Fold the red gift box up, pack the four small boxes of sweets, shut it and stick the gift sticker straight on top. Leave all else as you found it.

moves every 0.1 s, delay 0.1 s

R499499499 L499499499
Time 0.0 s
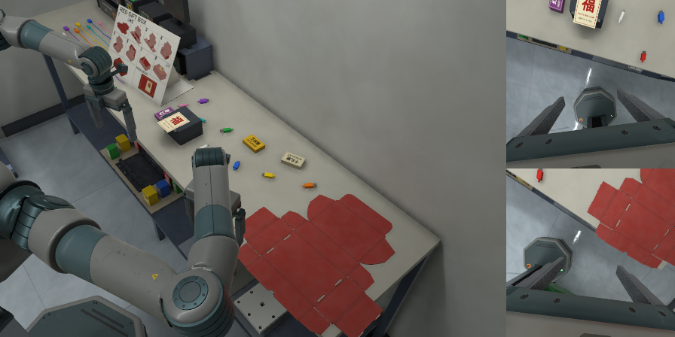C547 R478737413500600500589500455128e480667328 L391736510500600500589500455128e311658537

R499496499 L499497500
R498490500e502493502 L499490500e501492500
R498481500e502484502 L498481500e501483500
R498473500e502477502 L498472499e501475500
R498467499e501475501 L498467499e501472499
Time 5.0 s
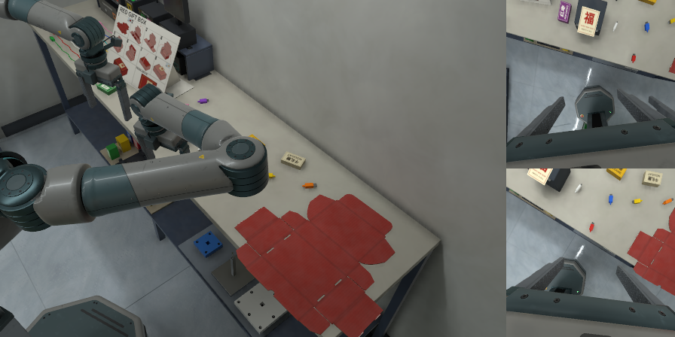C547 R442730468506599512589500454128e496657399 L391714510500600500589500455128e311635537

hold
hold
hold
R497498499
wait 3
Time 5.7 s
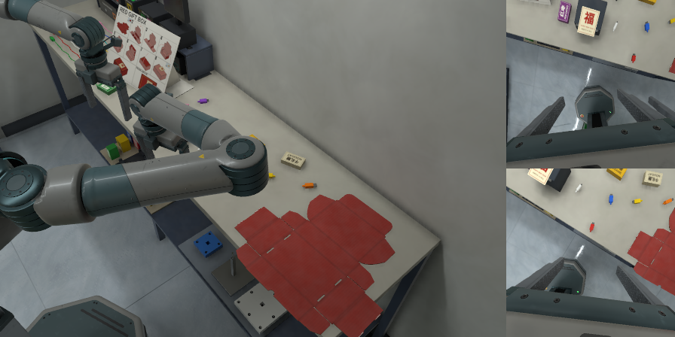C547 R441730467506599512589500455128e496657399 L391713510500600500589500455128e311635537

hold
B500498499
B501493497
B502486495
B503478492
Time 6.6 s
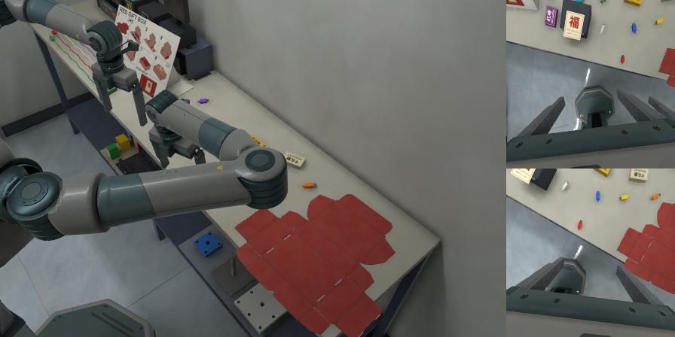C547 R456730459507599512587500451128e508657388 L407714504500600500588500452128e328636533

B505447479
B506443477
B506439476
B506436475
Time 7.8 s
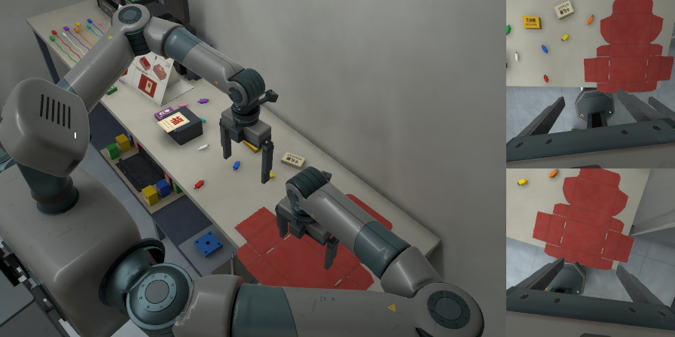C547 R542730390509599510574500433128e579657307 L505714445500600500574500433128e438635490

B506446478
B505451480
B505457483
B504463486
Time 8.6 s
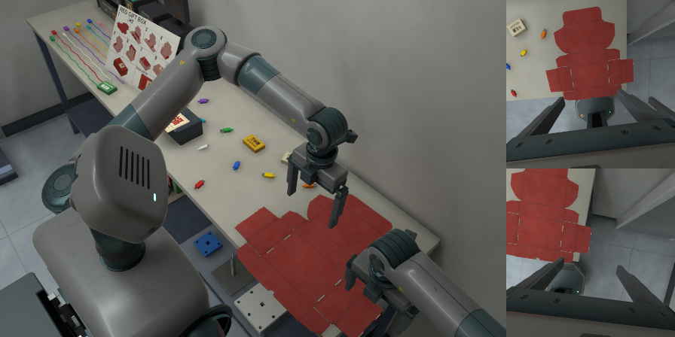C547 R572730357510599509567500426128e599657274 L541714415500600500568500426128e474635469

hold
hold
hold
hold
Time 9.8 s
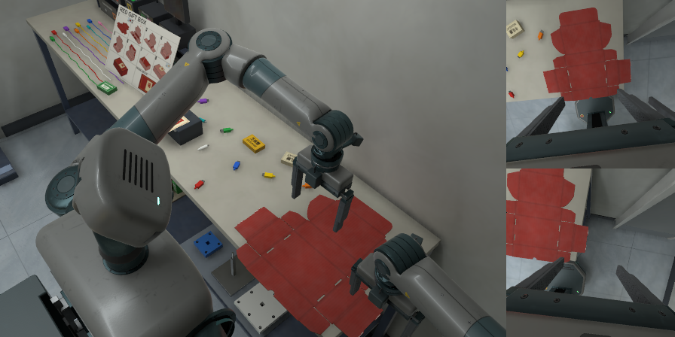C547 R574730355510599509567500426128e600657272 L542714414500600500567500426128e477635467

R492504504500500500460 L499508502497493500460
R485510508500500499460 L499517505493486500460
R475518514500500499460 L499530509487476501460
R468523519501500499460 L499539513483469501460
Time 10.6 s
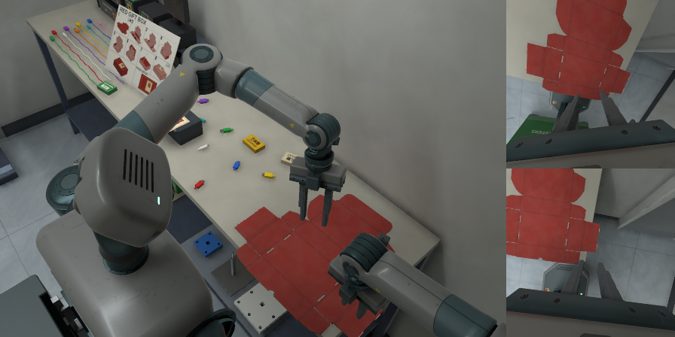C547 R560740364512599510567499425019e603663290 L543731418504597476594488467048e468653478

R457532524502500499500e495528562 L500547512480461501500e463549520
R457532524502500499500e491532562 L501547513480461500500
R457532524e486533562 L500549513480461500500
R457532525501500499500 L501548513480461500500
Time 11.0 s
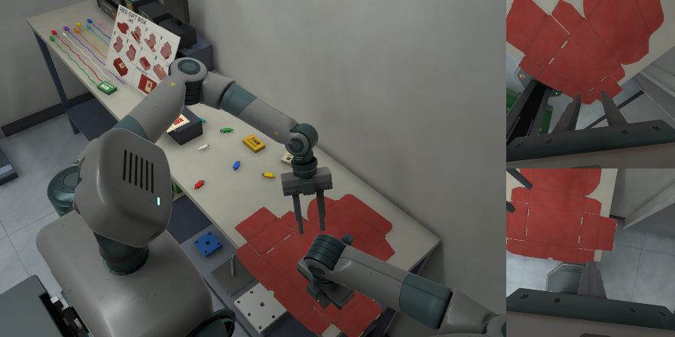C547 R544753373513598512566500425000e601675318 L544750423521588457597488522048e452673486

R457532525502500499500 L502550510481463501500
R457533523502499498500 L505553507484467501500
R461535520504499495500 L508555500489478500500
R466538516506500492500 L511553494
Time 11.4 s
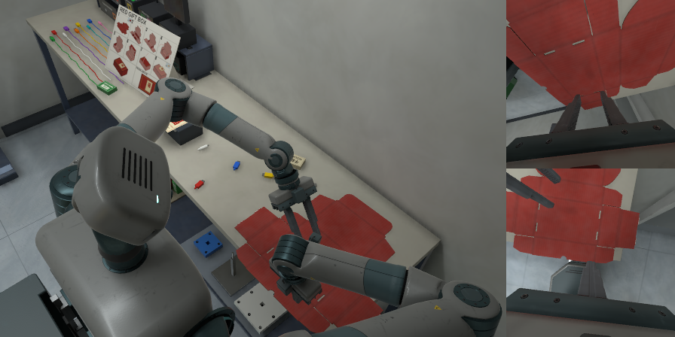C547 R529765382515598513567499425000e592688338 L545768427539578452578499562048e443688486

R474539509509500488500 L510543492498496499500
R482538503511500485500 L507531493
R488530498511500485500 L503522496e509511494
R492522497509500488500e475523522 L500517497501500500500e507509495
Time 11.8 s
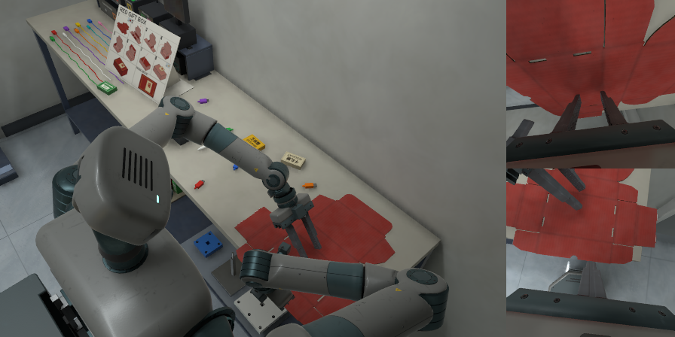C547 R522777385527594521566497425000e583701349 L548782425543576451575501567048e445696483

R495512498506500493500e485508516 L500515499
L499514499
L499515500
hold
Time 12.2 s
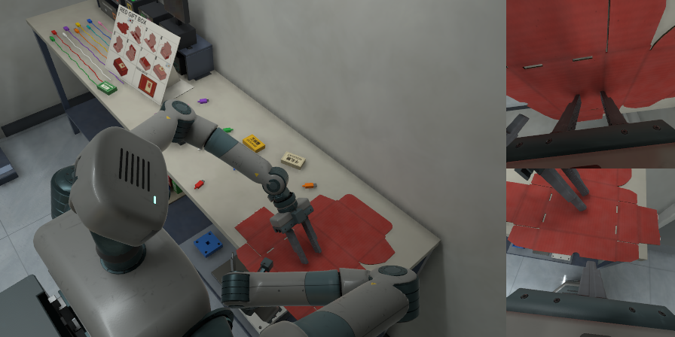C547 R519783385537588529566497425000e576707355 L548785425544576451575500567048e446699482

hold
hold
hold
hold
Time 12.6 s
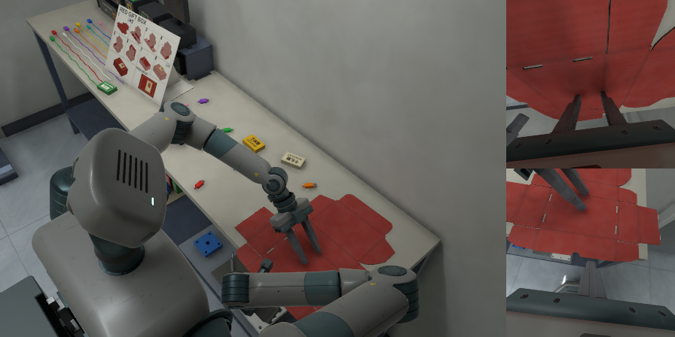C547 R519783385537588529566497425000e576707355 L548785425544575451575500567048e446699482

hold
R502500499
R504500499
hold
R503500499
hold
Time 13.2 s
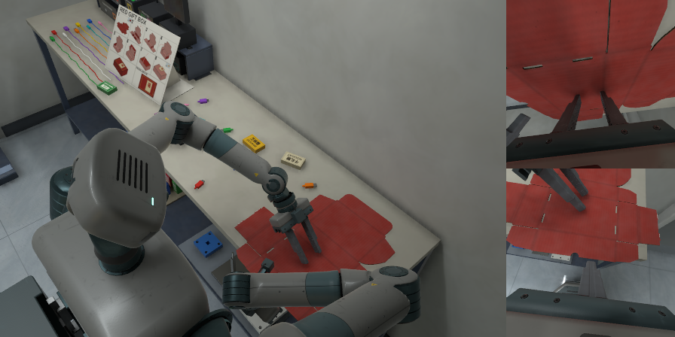C547 R520783384537588529566497425000e577706354 L548785425544575451575500567048e446699482

hold
hold
R501510501501500498500
R502520502502500497500
R503526503
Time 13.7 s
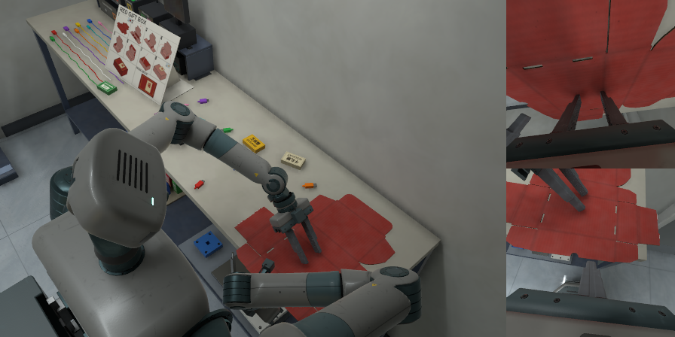C547 R520784385538588529566496425000e577707354 L548785425544575451575500567048e446699482

R505523504
R508515506
R511506509
R510494508500500500500
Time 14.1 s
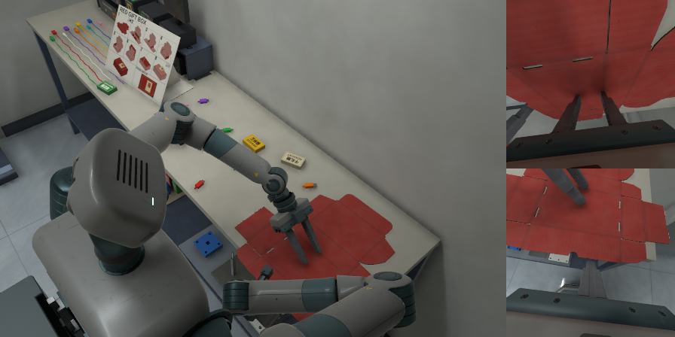C547 R521792386540587530566496425000e575711353 L548785425544575451575500567048e446699482

R506486504
R504478503 L499515499
R505475504
R508472507500500500500
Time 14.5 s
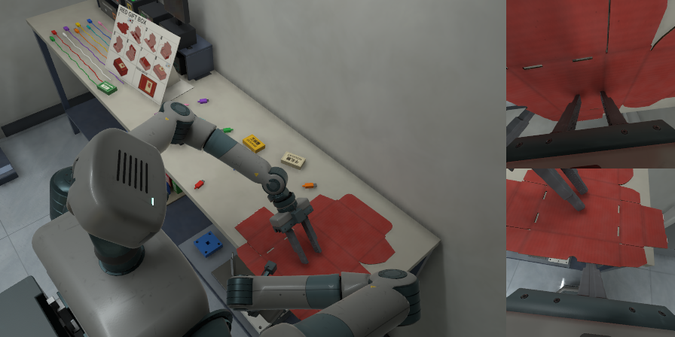C547 R523789388540587530566496425000e577707354 L549785425544575451575500567048e446699482

R512471510499500501500
R517473514499500502500
R521477518498500504500
R525483521497500505500
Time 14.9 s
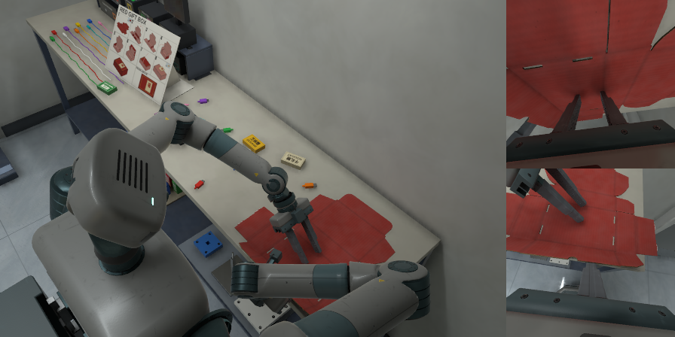C547 R526780391538588528566495425000e581699354 L549785425544575451574500567048e446699482

R529489524496500506500
R530498525496500508500
R528505524495500509500
R525514521495500509500
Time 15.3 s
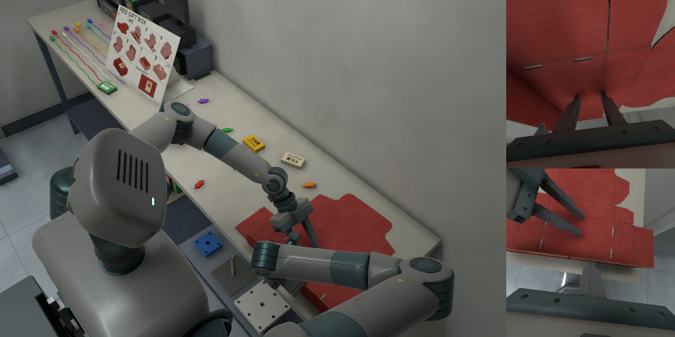C547 R534776398532592524566497425000e587689349 L549785425544575451574500567047e446699482

R521519518495500510500
R516523512494500510500
R512523508493500510500
R510524506493500509500
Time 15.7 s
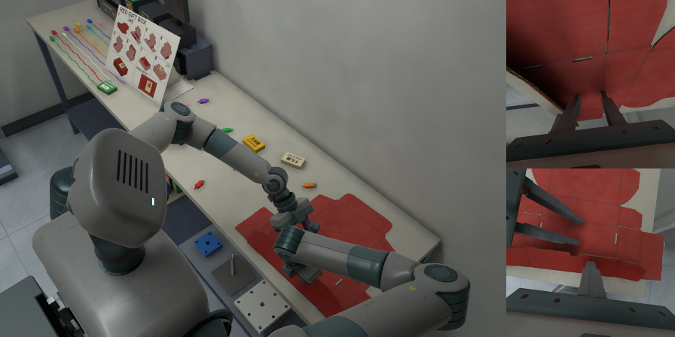C547 R541780404519597516567499426000e591686343 L549785425544575451574500567047e446699482

R509524505493500508500
R508523504
R507520503498501501500
R505506498504501496500
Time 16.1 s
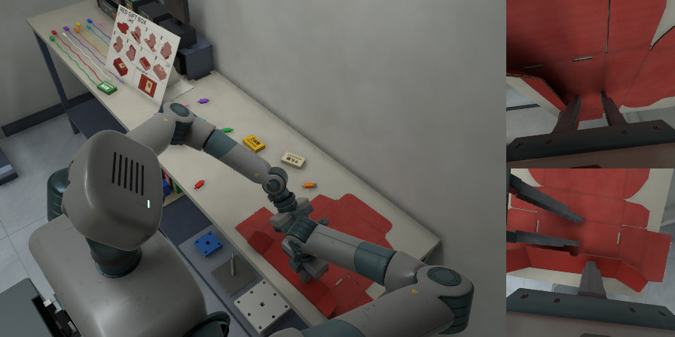C547 R542782404511599510567500426000e591686343 L549785425544575451574499567047e446700482

R500487488508500491500
R496475472509500490500
R492472458507500493500
R495484453506499506500e520489454
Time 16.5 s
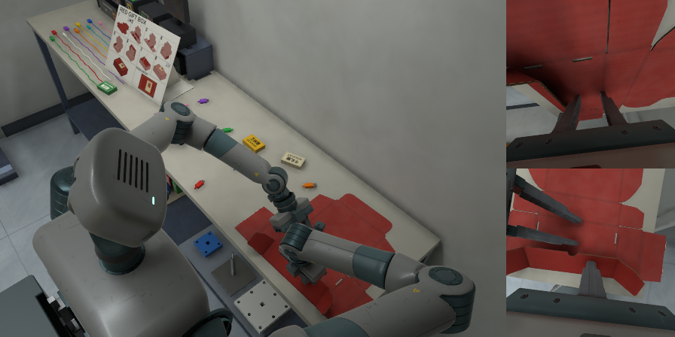C547 R541779402519597517567500426000e592686341 L549785425544575451574500567047e446699482

R500497455507498520500e528489420
R504506457508496530500
R505507459509496534500
R504506466508496531500
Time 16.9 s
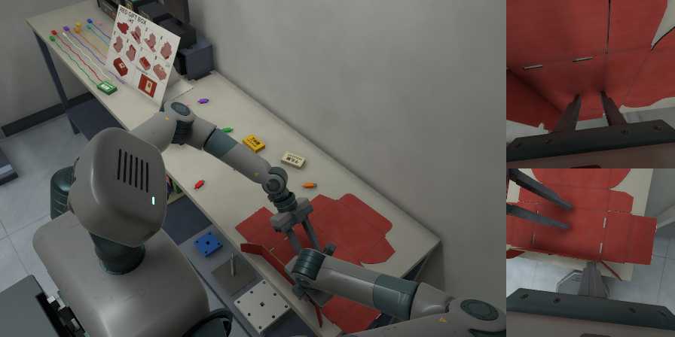C547 R541776386503597525567516428000e600683318 L549785425544575451574500567047e446699482

R503504475507497525500
R502502487504498515500
R501501494502500507500
hold
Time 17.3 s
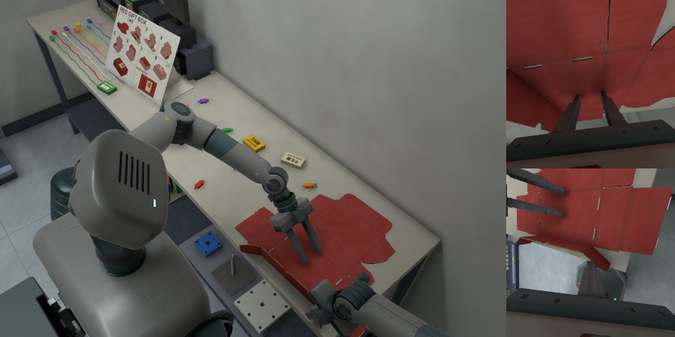C547 R542778376472590532561543433000e602681290 L549785425544575451574500567047e446699482

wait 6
R500501501
hold
hold
R500500500
hold
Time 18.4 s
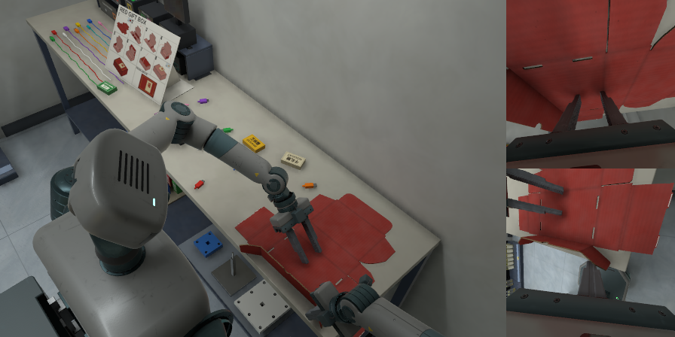C547 R542778376471590532560543433000e602681290 L549785425544575451574500567047e446699482

R504501498500499503500
R514502496500497509500e500494487
R525503496501497514500e498499479
R533504502500497517500e496513479
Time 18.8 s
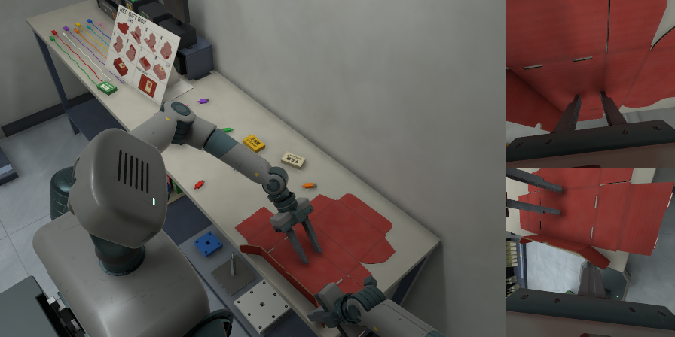C547 R544779375465588531559547434000e602680288 L549785425544575451574500567047e446699482

R536505510500497517500e495524490
R532503522500497514500
R526502531
R514501539
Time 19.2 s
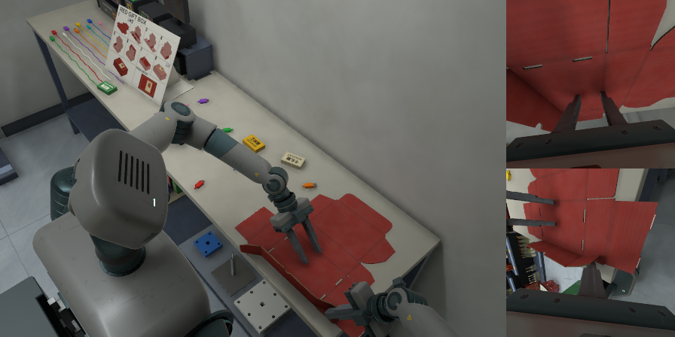C547 R556780379449580530551557435000e601686284 L549785425544575451574500567047e446699482

R503502542
R491502539
R481502534e499503537
R475502524
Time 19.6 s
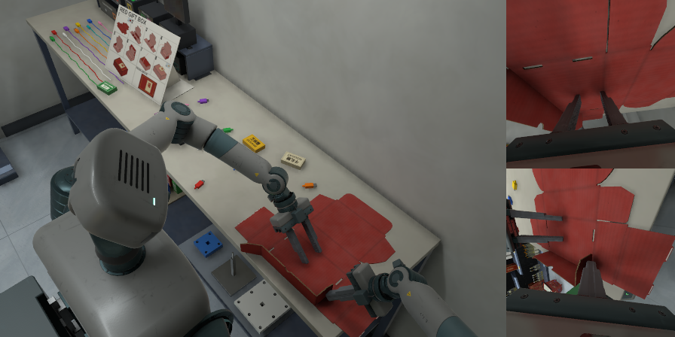C547 R556781393447580529551557436000e601690296 L549785425544575451574500567047e446699482

R471501516
R472501507
R475502501
R484501499
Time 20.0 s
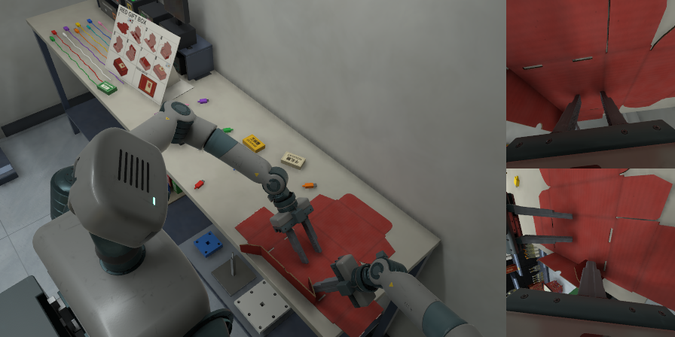C547 R547781398448580530551557436000e601690304 L549785425544575451574500567047e446699482

hold
R508498498
R523495497
R541491490498503500500
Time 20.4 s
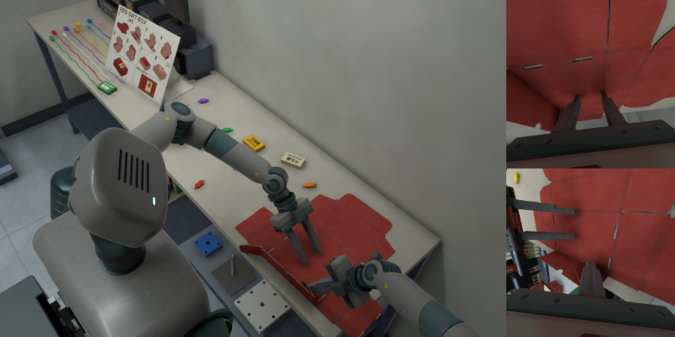C547 R547781397448580530551557436000e601689303 L549785425544575451574500567047e446699482

R553489483496508499500e504485476 L498514498
R557489487491518497500 L498505498
R555489498485529495540 L498494498
R550490508481536493540 L498485496504503501500
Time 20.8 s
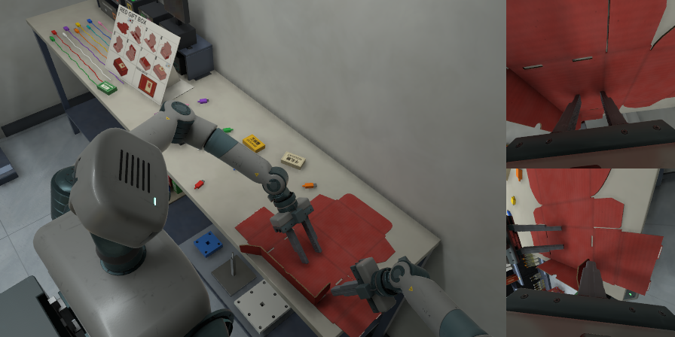C547 R563778393453583531543552426000e602685297 L549785425544576452574500567047e446699482

R547489513480539492540 L498478493507506499500
R542490518480541493540 L497480492517515497500
R538493525481542495540e497471548 L496489491527524495540
R532497534482543496526 L497496492536532494540
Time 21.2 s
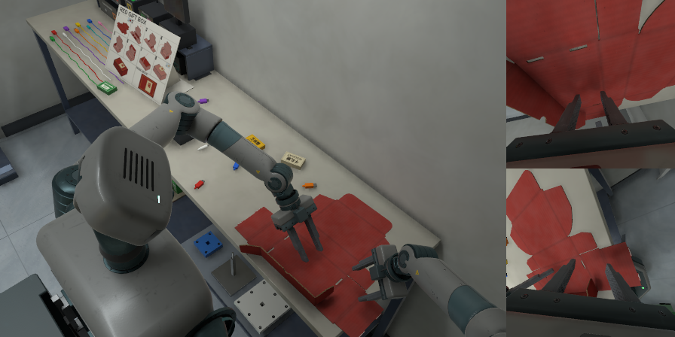C547 R580775399474593527505529404084e603673303 L548779423540581457581491558048e449692484

R528500541483543497500 L498499494540535493540
R525501544484543497500 L499500494541537493530e547469483
R523501545485543497500 L498500494542537493500e547472480
R522501545485543497500 L498499494542537493500e547478476
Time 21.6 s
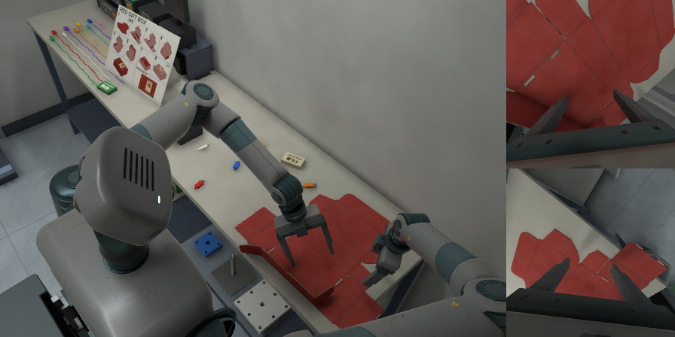C547 R591775415489598515451508413099e598666330 L548779420534593486594466502110e467678479

R522501545485542497500 L498499494541536493500e546482473
R520502542486539498500 L499501494538534496500
R517504537488534498500 L499504494534529501500
R515507532490528498500 L500506494530525505500
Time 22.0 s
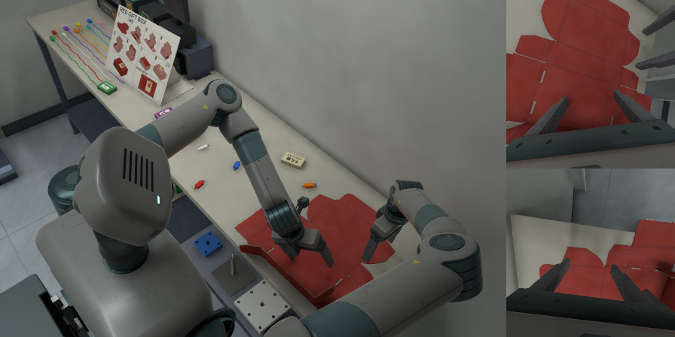C547 R598776428495600502419497441099e590669348 L547780419539591512584470454110e478674472

R512515525494519498500 L500507494527521507500
R509522518497510499500 L500509495524518508500
R505519510499504499500 L499511497517512506500
L499513498e512514485
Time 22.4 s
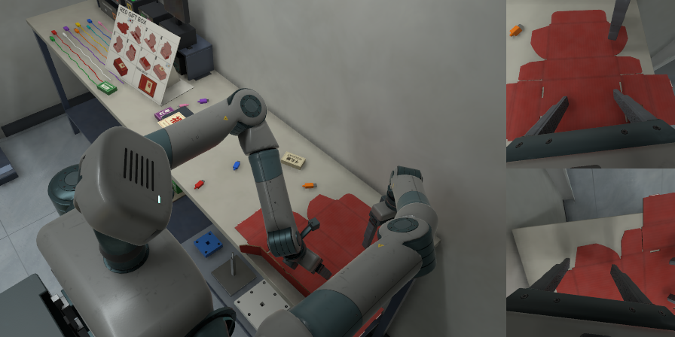C547 R602781437495600495409494460099e577679365 L548783417538588530570495429110e494670458

R500503500 L499514499504502501500e500522498
L498515499e495525503
L498511500e495517504
Le496513503
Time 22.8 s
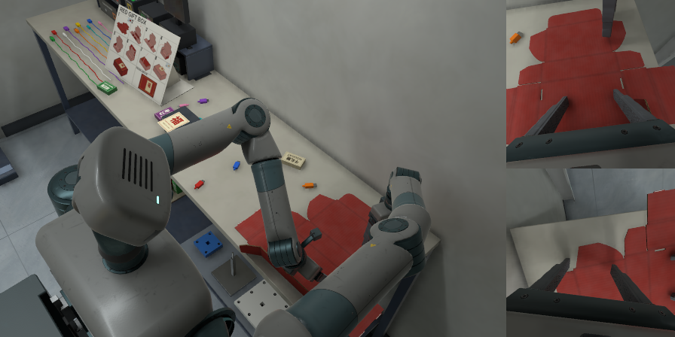C547 R602782438496600495408494461099e574683368 L548785417538586535567500426109e497675455

hold
hold
hold
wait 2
R499499499
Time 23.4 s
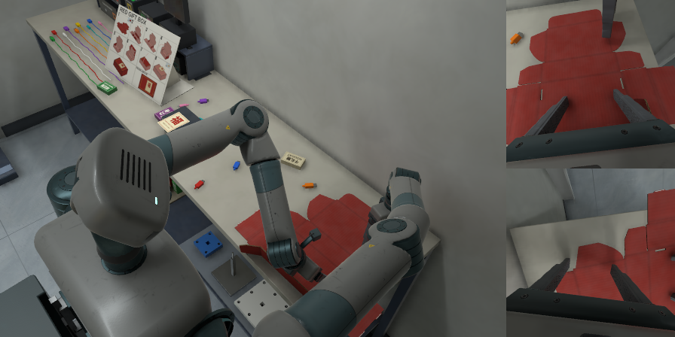C547 R602783438496600495408495461099e574683368 L548785417538586535567500426109e496676455

R499499498
hold
hold
hold
R498505498
